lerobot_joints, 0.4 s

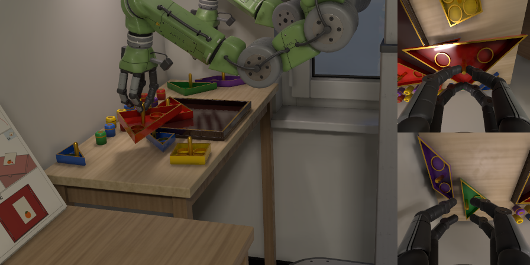R joints 19 -9 64 62 131 139 19, 523 -336 853, 18 0 -98, 0 100 0, 24, tips 19 -20 146, 18 20 146, -18 19 146, -18 -19 146. L joints 1 -18 66 74 122 148 17, 499 194 863, 17 -4 -98, 22 98 0, 4, tips 18 10 146, 18 -10 146, -18 -6 145, -18 4 146. Torso joints 636. Base. Camera -202 1566 1340, 35 -87 -34, -94 -35 -6
{"right_j1.pos": 19.3, "right_j2.pos": -8.7, "right_j3.pos": 64.3, "right_j4.pos": 62.2, "right_j5.pos": 130.7, "right_j6.pos": 138.6, "right_j7.pos": 19.4, "right_grip.pos": 19, "right_thumb_x.pos": 18.7, "right_thumb_y.pos": -20.0, "right_thumb_z.pos": 146.3, "right_index_x.pos": 18.4, "right_index_y.pos": 19.8, "right_index_z.pos": 146.5, "right_middle_x.pos": -18.4, "right_middle_y.pos": 19.4, "right_middle_z.pos": 146.2, "right_ring_x.pos": -18.4, "right_ring_y.pos": -19.4, "right_ring_z.pos": 146.2, "left_j1.pos": 0.9, "left_j2.pos": -17.9, "left_j3.pos": 66.2, "left_j4.pos": 74.4, "left_j5.pos": 122.1, "left_j6.pos": 148.1, "left_j7.pos": 17.1, "left_grip.pos": 4, "left_thumb_x.pos": 18.5, "left_thumb_y.pos": 10.1, "left_thumb_z.pos": 146.2, "left_index_x.pos": 18.4, "left_index_y.pos": -10.3, "left_index_z.pos": 146.4, "left_middle_x.pos": -18.4, "left_middle_y.pos": -5.5, "left_middle_z.pos": 145.4, "left_ring_x.pos": -18.4, "left_ring_y.pos": 4.2, "left_ring_z.pos": 145.5, "t1.pos": 636.2, "forward.pos": 0.0, "left.pos": 0.0, "turn_left.pos": 0.0}

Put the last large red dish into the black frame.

{"right_j1.pos": 19.3, "right_j2.pos": -8.7, "right_j3.pos": 64.3, "right_j4.pos": 62.3, "right_j5.pos": 130.7, "right_j6.pos": 138.6, "right_j7.pos": 19.4, "right_grip.pos": 19, "right_thumb_x.pos": 18.7, "right_thumb_y.pos": -20.0, "right_thumb_z.pos": 145.9, "right_index_x.pos": 18.4, "right_index_y.pos": 20.9, "right_index_z.pos": 146.4, "right_middle_x.pos": -18.4, "right_middle_y.pos": 19.5, "right_middle_z.pos": 146.1, "right_ring_x.pos": -18.4, "right_ring_y.pos": -19.5, "right_ring_z.pos": 146.1, "left_j1.pos": -5.3, "left_j2.pos": -21.8, "left_j3.pos": 72.9, "left_j4.pos": 69.6, "left_j5.pos": 126.6, "left_j6.pos": 148.3, "left_j7.pos": -8.6, "left_grip.pos": 0, "left_thumb_x.pos": 18.5, "left_thumb_y.pos": -11.3, "left_thumb_z.pos": 134.8, "left_index_x.pos": 18.4, "left_index_y.pos": 20.8, "left_index_z.pos": 128.1, "left_middle_x.pos": -18.4, "left_middle_y.pos": 23.4, "left_middle_z.pos": 127.5, "left_ring_x.pos": -18.4, "left_ring_y.pos": -24.0, "left_ring_z.pos": 127.3, "t1.pos": 636.3, "forward.pos": 0.0, "left.pos": 0.1, "turn_left.pos": 0.0}
